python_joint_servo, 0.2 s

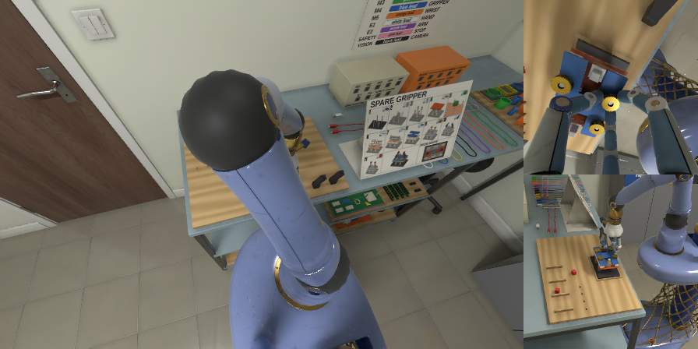R joints -60 27 -75 137 39 44 142, 359 -32 108, 0 0 -100, -99 10 0, 25, tips 0 -21 146, 17 10 147, -18 10 147. Torso joints 518. Base. Head -15 57. Camera 7 133 728, 52 -14 -84, -27 -96 0
arm.servo_j([-1.046, 0.464, -1.313, 2.383, 0.681, 0.762, 2.474])
arm.gripper.move(0.025)
arm.move_thumb(0.000, -0.021, 0.146)
arm.move_index(0.017, 0.010, 0.147)
arm.move_middle(-0.018, 0.010, 0.147)
torso.move(0.518)
base.move(0.000, 0.000, 0.000)
head.move(-0.269, 0.999)

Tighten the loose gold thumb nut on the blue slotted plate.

arm.servo_j([-1.047, 0.461, -1.313, 2.382, 0.677, 0.762, 2.469])
arm.gripper.move(0.026)
arm.move_index(0.018, 0.010, 0.147)
arm.move_middle(-0.019, 0.011, 0.147)
